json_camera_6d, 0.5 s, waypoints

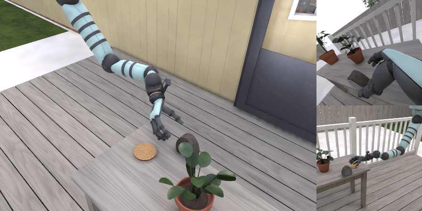R 61 90 971, 70 71 -10, -59 49 -64, 80, tips 15 -1 124, 25 93 125, 5 94 125, -15 94 122, -38 93 108. Camera 764, 1 -79 -61
{"arm": {"position": [0.061, 0.090, 0.971], "rotation": [0.407, -0.506, -0.761, -0.590, 0.490, -0.641], "gripper": 0.080, "thumb": [0.015, -0.001, 0.124], "index": [0.025, 0.093, 0.125], "middle": [0.005, 0.094, 0.125], "ring": [-0.015, 0.094, 0.122], "little": [-0.038, 0.093, 0.108]}}

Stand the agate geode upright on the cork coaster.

{"arm": {"position": [0.082, 0.112, 0.966], "rotation": [0.411, -0.507, -0.758, -0.583, 0.493, -0.646], "gripper": 0.069, "thumb": [0.015, 0.004, 0.124], "index": [0.024, 0.086, 0.125], "middle": [0.005, 0.089, 0.125], "ring": [-0.015, 0.089, 0.122], "little": [-0.037, 0.089, 0.110]}}
